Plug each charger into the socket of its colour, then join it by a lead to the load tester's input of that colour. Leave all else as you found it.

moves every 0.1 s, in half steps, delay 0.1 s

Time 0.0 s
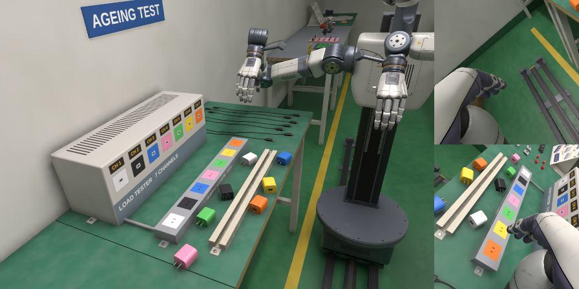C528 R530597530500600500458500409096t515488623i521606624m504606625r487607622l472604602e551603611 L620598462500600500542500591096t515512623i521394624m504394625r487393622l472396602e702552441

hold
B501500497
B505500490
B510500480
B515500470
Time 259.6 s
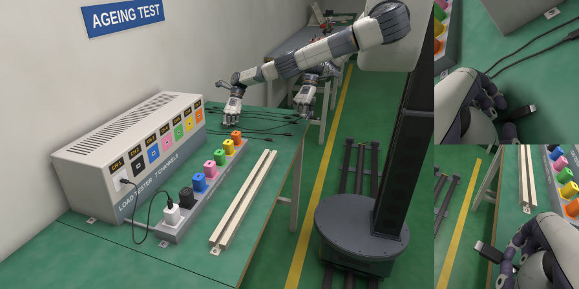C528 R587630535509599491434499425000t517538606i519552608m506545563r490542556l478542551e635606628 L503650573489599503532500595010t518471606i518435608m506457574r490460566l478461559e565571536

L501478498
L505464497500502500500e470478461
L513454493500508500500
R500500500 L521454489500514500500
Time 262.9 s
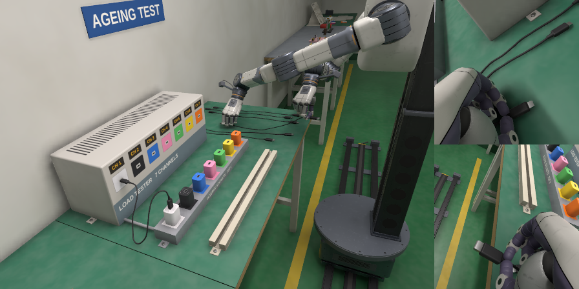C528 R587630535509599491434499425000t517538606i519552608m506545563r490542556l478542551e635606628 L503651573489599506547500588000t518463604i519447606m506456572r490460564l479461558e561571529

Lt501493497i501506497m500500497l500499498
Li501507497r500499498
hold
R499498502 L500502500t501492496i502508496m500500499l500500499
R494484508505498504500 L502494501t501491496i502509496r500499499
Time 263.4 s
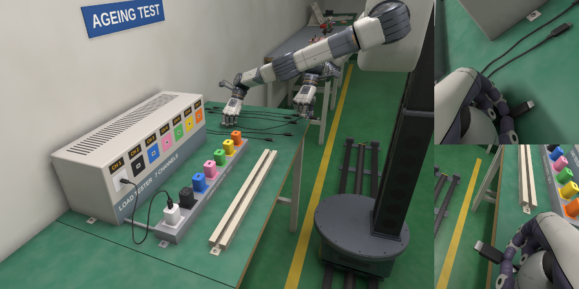C528 R587630535509599491434499425000t517538606i519552608m506545563r490542556l478542551e635606628 L503651573489599506547500588000t518463605i519447606m506456569r490459561l479460555e561571529

R490468515508496509500 L502484501t501490495i501509495
R486450522510494513500 L500468500t501489494i500510494m500500499
R483438528512492517500 L498452499t502487494i502511494r500500499l500499499e476470479
R481430531515490520500 L498426499t501489495i500509495m500500497r500500497l500499498
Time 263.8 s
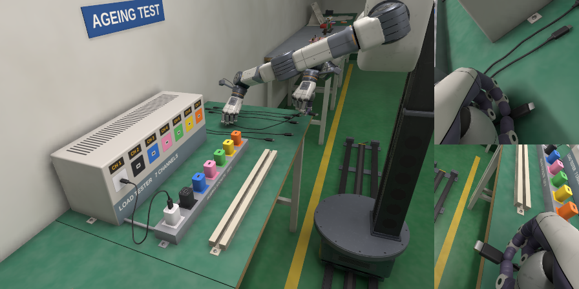C528 R585624537504600496435499424000t517538606i519552608m506545563r490542556l478542551e631603629 L503648574489599506547500588000t518463606i521448607m506456568r490458560l479460555e560570527

R481428534515490520500 L500408500
R481428534515490520500 L502392497500504500500t502488493i502511493m500500497l500499498
R481428534515490520500 L503388492500508500500t502486492i502513491m500499498r499499498l500499498
R480428532517490521500 L505384487498514499500t502484490i502515490e469434445
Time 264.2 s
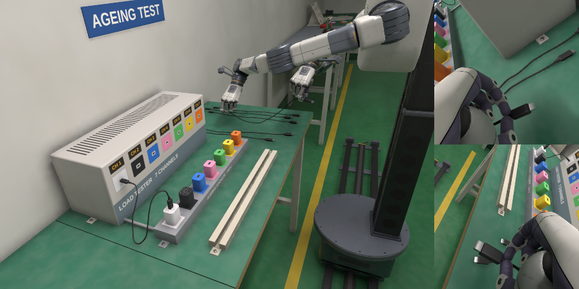C528 R581610544491599505441498420000t517538606i519552608m506545563r490542556l478542551e624596632 L503631573489599506547500588000t517462606i520448608m506456565r490459558l478459553e554561521

R478428534517490521500 L506382482498516499500
R483434532514492518500 L506382479498518499500t503483490i503516489
R485440529512492517500 L508388481500518500500t503482489l501501501
R487452523510494513500 L507406485500516500500i503517488m500500501r500500501
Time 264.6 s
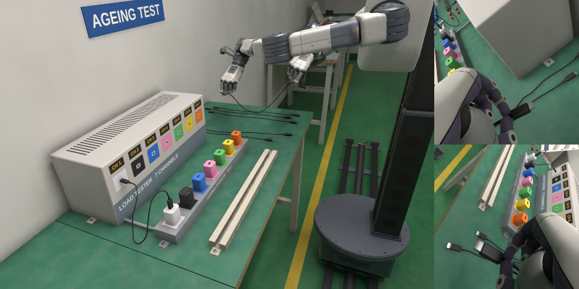C528 R576596551476596514446499416000t517538606i519552608m506545563r490542556l478542551e617587636 L504608570489599507556501583000t517462606i519448608m506455564r490458556l478458551e548549510

R489462517509494512500 L506430489498512499500t503481488i504517487e493456474
R493480509 L502462494t503480487i504518486e497474488
R496492505 L498484499t503482488i503517487m500500499r500499499l500499499e499486494
R499500502 Lt503486492i503513491m500499498r500499498
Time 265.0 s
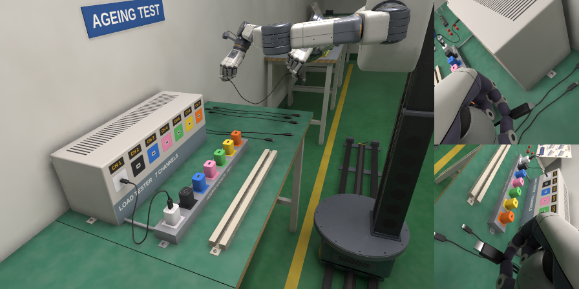C528 R574588555468593518449500414000t517538606i519552608m506545563r490542556l478542551e613582638 L505593568490599507563501578000t517462606i519448608m506455564r490458557l479459552e546541504

Lt502489494i502511493
L500500500
hold
hold
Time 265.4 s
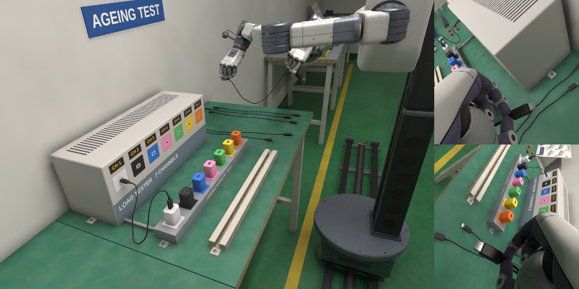C528 R574588555468593518449500414000t517538606i519552608m506545563r490542556l478542551e613582638 L505593568490599507563501578000t517462607i520448608m506454562r490457556l478458551e546540504

hold
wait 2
B500503501
B501509503
R500500497 B501517506
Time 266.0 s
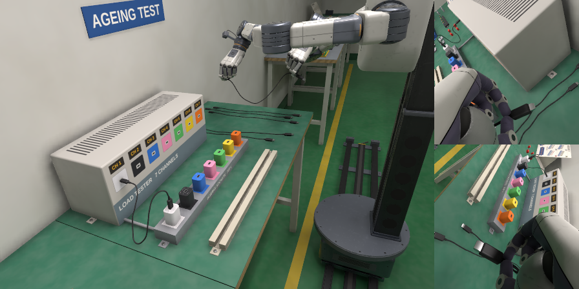C528 R574588555468593518450500414000t517538606i519552608m506545563r490542556l478542551e613582638 L505593568490599507563501578000t517462607i520448608m506454562r490457556l478458551e546540504

B501526509
B502536511
B503544514
B504551516
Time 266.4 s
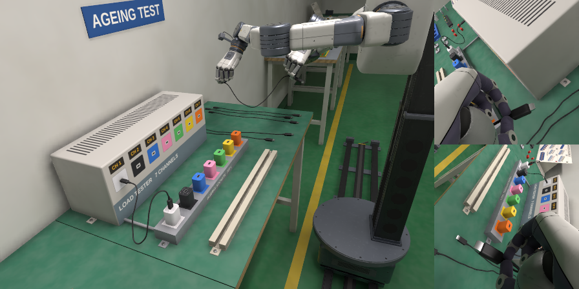C528 R569588543468593517452499412000t517538606i519552608m506545563r490542556l478542551e606582627 L500593554490599506561501579000t517462607i520448608m506454562r490457556l478458551e543540492

B505556518
B506561520
B507565522
B508567522
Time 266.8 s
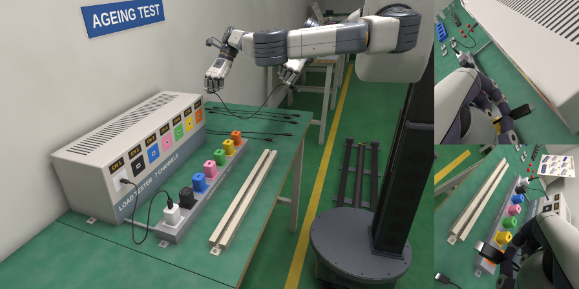C528 R558588516467593516456499410000t517538606i519552608m506545563r490542556l478542551e591582602 L489593524490599506557501582000t517462607i520448608m506454562r490457556l478458551e535540463

B510569522
B511570523
B512568523
B513565522
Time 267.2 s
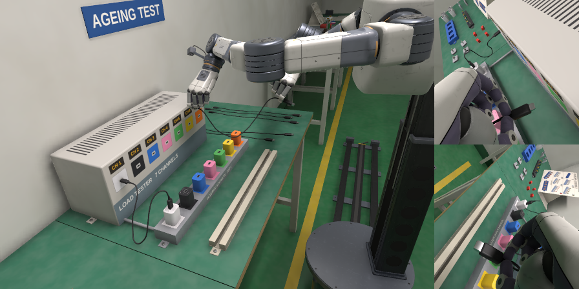C528 R546588482466593513463500407000t517538606i519552608m506545563r490542556l478542551e572582570 L476593485490599505551501586000t517462607i520448608m506454562r490457556l478458551e526540428

R500500500 B513561520
B513556518
B512550516
B511543515
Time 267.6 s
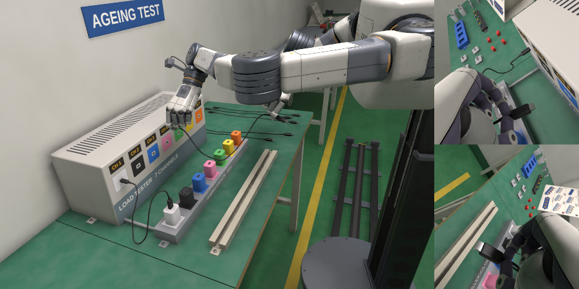C528 R534588450465593512468500405000t517538606i519552608m506545563r490542556l478542551e555582540 L464593449489599505545500589000t517462607i520448608m506454562r490457556l478458551e518540396

B510535513
B508528510
B506520506
B504511503
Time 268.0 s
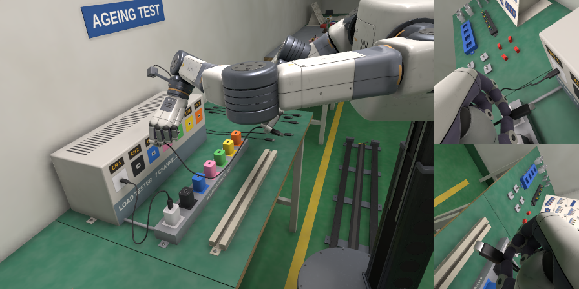C528 R527589431465593510472500404000t517538606i519552608m506545563r490542556l478542551e545582522 L457593427489599505542500591000t517462607i520448608m506454562r490457556l478458551e513540376

hold
hold
hold
hold
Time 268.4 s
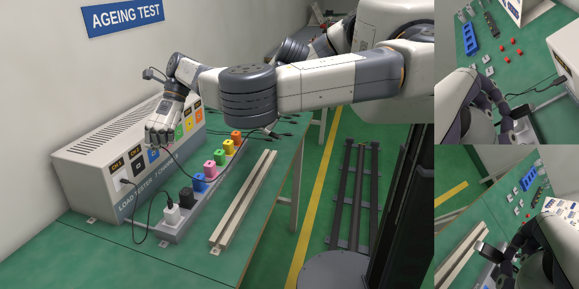C528 R526588429465593510473500404000t517538606i519552608m506545563r490542556l478542551e543582519 L456593424489599504541501591000t517462607i520448608m506454562r490457556l478458551e512540373

hold
hold
hold
hold
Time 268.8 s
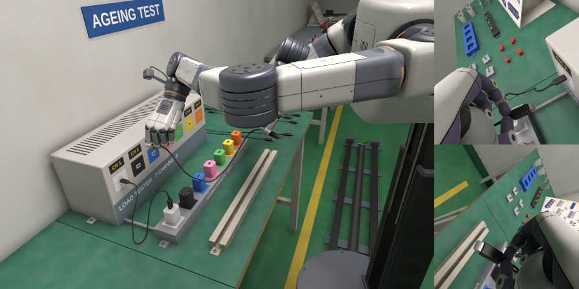C528 R526588429465593510473500404000t517538606i519552608m506545563r490542556l478542551e543582519 L456593424489599504541501591000t517462607i520448608m506454562r490457556l478458551e512540373

hold
hold
R490506497503500510500 L499508502
R478510496507500521500 L496516505502500501500
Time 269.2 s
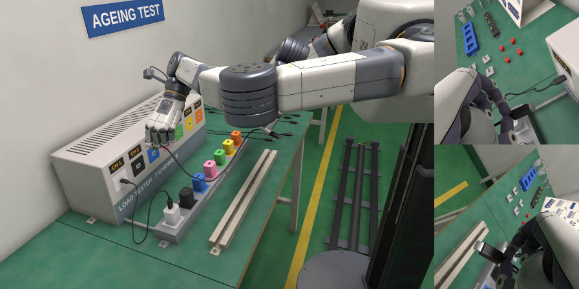C528 R526588429465593510473500404000t517538606i519552608m506545563r490542556l478542551e543582519 L456593424489599504541501591000t517462607i520448608m506454562r490457556l478458551e512540373

R467516494508500532500 L495522509
R461520492512500537500 L491524511502500504500
R458522492512500540500 L490530513
R456522491511500541500 L490534513502500504500
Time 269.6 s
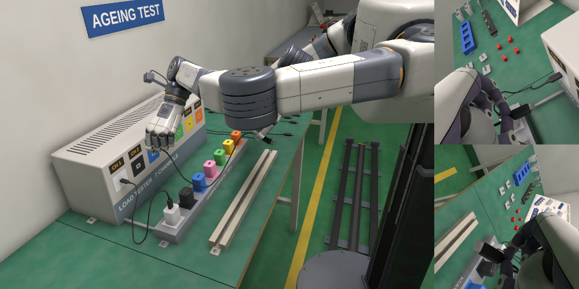C528 R520591428448584515473500404000t517538606i519552608m506545563r490542556l478542551e543581519 L455597426488599505541500591000t517462607i520448608m506454562r490457556l478458551e512543375

R456522491511500541500 L490536515502500504500
R456524491511500541500 L490538515503500505500
R458524492512500540500 L490538515
R456524491514500541500 L492536514502500504500
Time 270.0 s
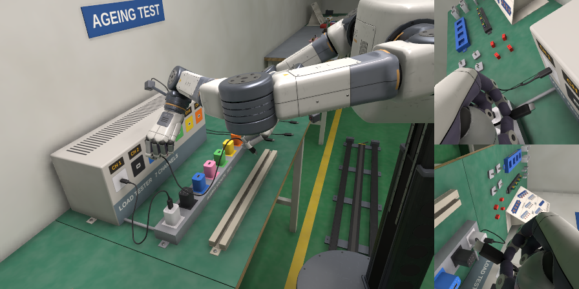C528 R510594426428566521472500404000t517538606i519552608m506545563r490542556l478542551e543582519 L453604429485599506541500591000t517462607i520448608m506454562r490457556l478458551e512547378

R455524493512500543500 L491534511
R453524491511500541500 L492534507502500504500
R455526493511500541500e501504493 L492532507e501510511
R453528491512498540500 L495530506
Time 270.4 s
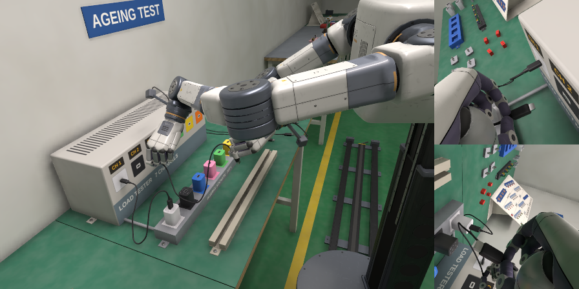C528 R501598425413541526472500404000t517538606i519552608m506545563r490542556l478542551e544584518 L451611431483598507541500591000t517462607i520448608m506454562r490457556l478458551e513551381

R450540496510498539500 L495526506
R445554502510500533500 L496524505
R454562507506500522500 L496520502
R465556508503500510500 L497516500
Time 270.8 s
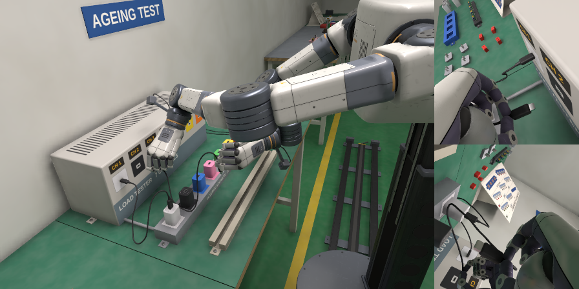C528 R491605424405516528472500404000t517538606i519552608m506545563r490542556l478542551e545585516 L450616432483598508541500591000t517462607i520448608m506454562r490457556l478458551e513553383

R482536506 L497510500
L500504500
hold
hold
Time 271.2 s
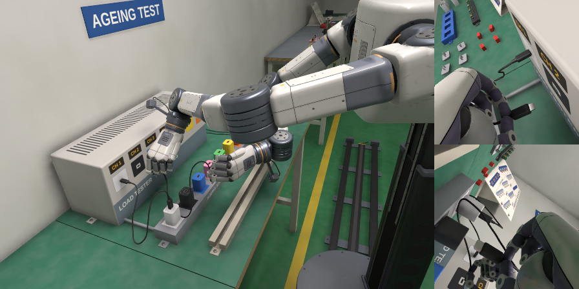C528 R486612425405511528472500404000t517538606i519552608m506545563r490542556l478542551e547588515 L450618432483598508541500591000t517462607i520448608m506454562r490457556l478458551e513554384

hold
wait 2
R499498502
hold
R499500502
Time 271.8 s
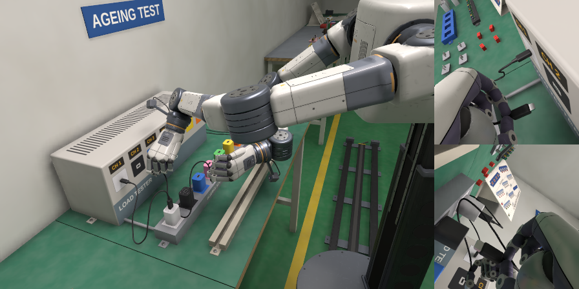C528 R486612426405512528472500404000t517538606i519552608m506545563r490542556l478542551e546588516 L450618432483598508541500591000t517462607i520448608m506454562r490457556l478458551e513554384

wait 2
L488500503495496496500
L475498506492492491500
L467496510490492490500
R500500503 L470496509492492491500
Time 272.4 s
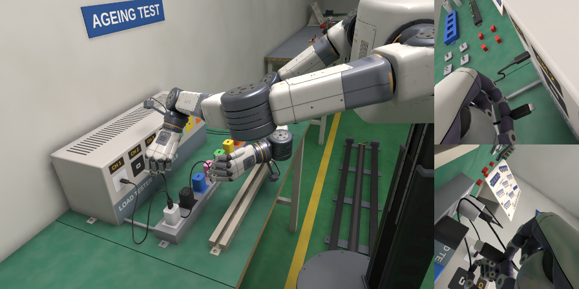C528 R486612425405512528472500404000t517538606i519552608m506545563r490542556l478542551e547588516 L448618432485599505539501592000t517462607i520448608m506454562r490457556l478458551e513554388

L475498509495494493500
L482498506
L489500504
hold
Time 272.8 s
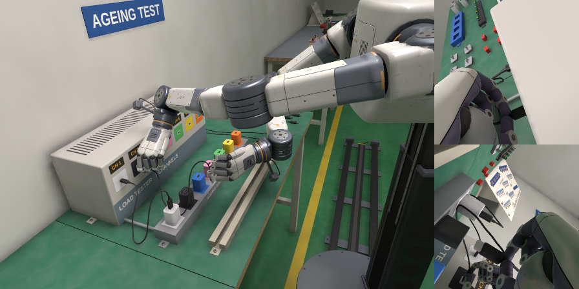C528 R486612426405512528472500404000t517538606i519552608m506545563r490542556l478542551e547588516 L443618434490600501536503593000t517462607i520448608m506454562r490457556l478458551e514553399

hold
hold
L496500502
L493500502
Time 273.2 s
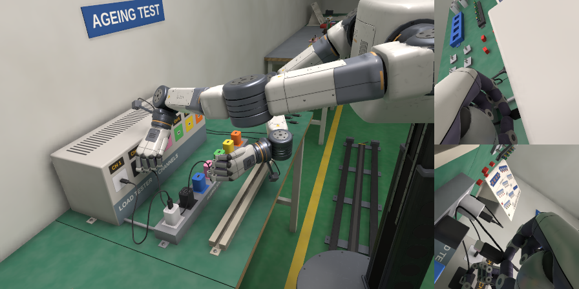C528 R486612426405512528472500404000t517538606i519552608m506545563r490542556l478542551e547588516 L442618434490599501536503593000t517462607i520448608m506454562r490457556l478458551e514554400

L491500505
L489498507t502487493i502512492
L487498510499502502500t503485491i503514490
L483496512499504502500t504483489i503516488
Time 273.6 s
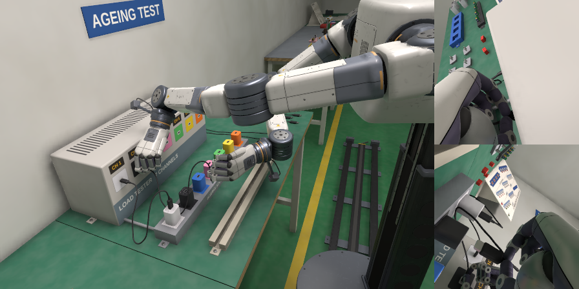C528 R486612426405511528472500404000t517538606i519552608m506545563r490542556l478542551e547588516 L441618434490599500535503593000t516462607i519448608m506454562r490457556l478458551e515554403

L479496517t505481487i504518486
L480496520500504500500t506479486i505520485
L485498519500504500500i505519485
Lt505482488i504517487m500501501r500500501
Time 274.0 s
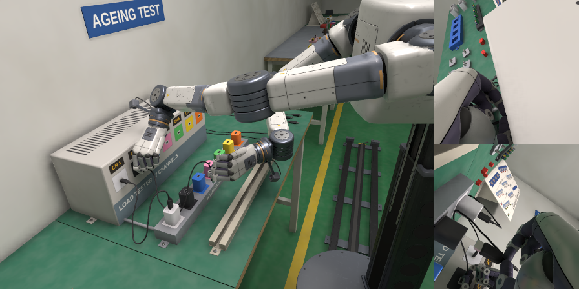C528 R487612425405511528472500404000t517538606i519552608m506545563r490542556l478542551e546588516 L440617435490599500537504593000t515461607i519448609m506454562r490457556l478458551e516554407

Lt505485490i504515489m500501502l501501501
Lt504488493i503513492m500501503r500501502l501501502
hold
R492504504500500500500 L487500510t504489493i503511492m500500502r500501502
